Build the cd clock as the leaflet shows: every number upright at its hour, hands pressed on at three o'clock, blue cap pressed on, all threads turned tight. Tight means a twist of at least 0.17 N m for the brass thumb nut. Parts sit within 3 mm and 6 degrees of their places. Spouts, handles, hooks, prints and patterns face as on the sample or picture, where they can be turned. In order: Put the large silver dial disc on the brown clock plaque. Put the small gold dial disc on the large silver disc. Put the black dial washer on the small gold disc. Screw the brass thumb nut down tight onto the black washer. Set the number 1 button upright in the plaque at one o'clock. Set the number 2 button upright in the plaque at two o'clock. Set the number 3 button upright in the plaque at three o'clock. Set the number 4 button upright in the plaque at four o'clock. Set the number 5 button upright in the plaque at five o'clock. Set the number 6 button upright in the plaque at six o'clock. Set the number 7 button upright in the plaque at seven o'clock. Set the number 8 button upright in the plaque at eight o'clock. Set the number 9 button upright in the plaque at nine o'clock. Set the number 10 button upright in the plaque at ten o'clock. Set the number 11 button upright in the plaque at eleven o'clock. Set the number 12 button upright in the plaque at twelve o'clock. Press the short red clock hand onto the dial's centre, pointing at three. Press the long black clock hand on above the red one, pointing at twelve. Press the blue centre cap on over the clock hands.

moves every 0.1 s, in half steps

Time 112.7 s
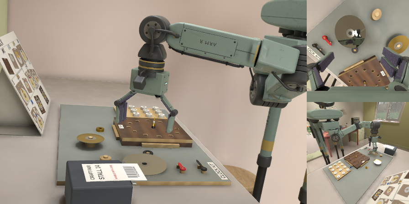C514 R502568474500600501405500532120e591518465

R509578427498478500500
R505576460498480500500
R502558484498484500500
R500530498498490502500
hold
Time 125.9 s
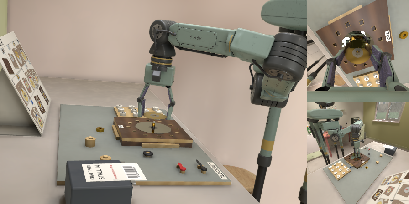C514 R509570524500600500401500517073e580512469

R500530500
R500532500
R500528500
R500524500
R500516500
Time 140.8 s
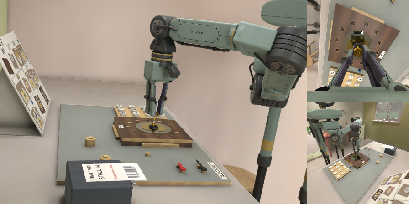C514 R509566524500600500415500447023e581508470

hold
hold
R500508500500492500500
R500518500500486500500
R500526500500488500500
R500528500
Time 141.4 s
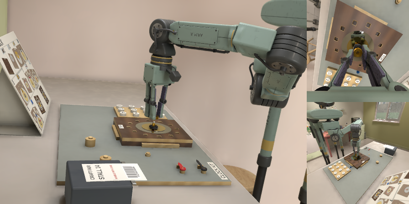C514 R509570524500600500419500441023e581508470

R500526500
R500522500
R500514500
R500510500
hold
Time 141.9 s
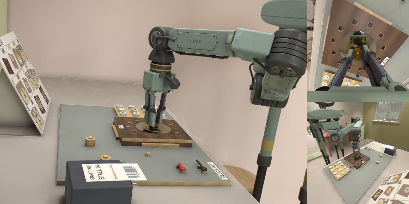C514 R509574524500600500419500441023e581510470

hold
R500504500500548500500
R500504500500594500500
R500504500500616500500e488556480
R500504500500622500500
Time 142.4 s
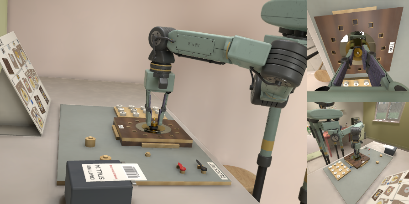C514 R509574524500600500400500498023e579516468

R500504500502622500500
R498504500502622500500
R498504500500622500500
R498504500500624502500
R498504500500624500500e494518497
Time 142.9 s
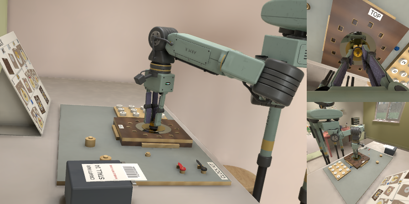C514 R509574524500600500450500586023e576527465

R498504500500622500500
R498504502502620500500e500506498
R498504502502622500500e502496500
R498504502502622500500
R500504502502622500500e502502498
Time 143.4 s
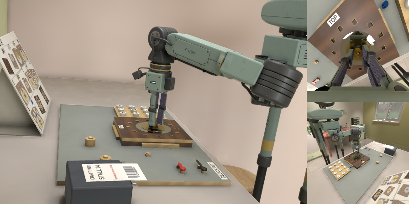C514 R509574524500600500541500591023e575528465

R500504502502622500500e500508498
R500504502502622500500e500508498
R500504502502622500500e500502500
R500504502500620500500
R500504502500622500500e504492500
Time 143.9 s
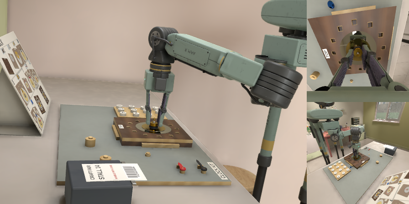C514 R509574524500600499600500499023e575528465

R500504502502622500500
R500504502500622500500e502502498
R500504502500622500500e500500500
R502504502500620500500
R502504502500622500500e502498500
